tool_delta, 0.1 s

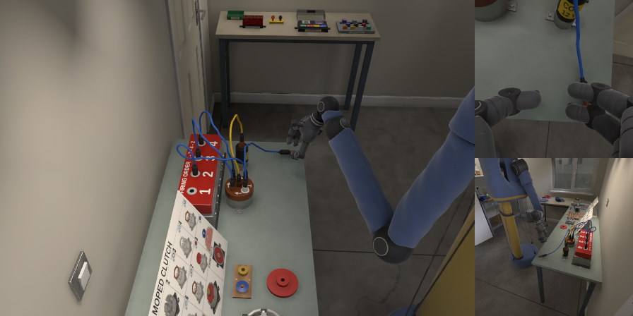R 212 1070 1259, -41 90 17, 0 -19 98, 31, tips 0 -28 158, 15 26 160, -15 26 160. Base. Camera 1193, -1 66 75, 100 1 0

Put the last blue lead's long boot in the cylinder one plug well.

R493535524508487482501t500500500i500501500m500500500 B500500500
